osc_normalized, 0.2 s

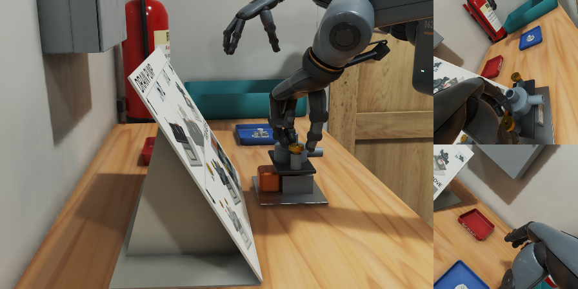R 530 -190 233, 0 0 -100, 100 0 0, 96, tips 17 -13 122, 29 106 123, 6 107 125, -18 107 121. L 565 254 113, 0 0 -100, -44 90 0, 35, tips 17 -21 123, 26 -73 125, 6 -72 125, -13 -40 67. Camera 858 1060 341, -18 -95 -27, -98 19 -2

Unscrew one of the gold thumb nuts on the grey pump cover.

[0.000, 0.000, 0.000, 0.000, 0.000, 0.000, -1.00, 0.000, 0.000, 0.000, 0.000, 0.000, 0.000, 0.000, 0.000, 0.000, 0.000, 0.000, 0.000, -0.003, 0.010, 0.001, -0.005, -0.004, -0.648, 0.26, 0.000, 0.000, 0.000, 0.000, 0.000, 0.000, 0.000, 0.000, 0.000, 0.000, 0.000, 0.000]
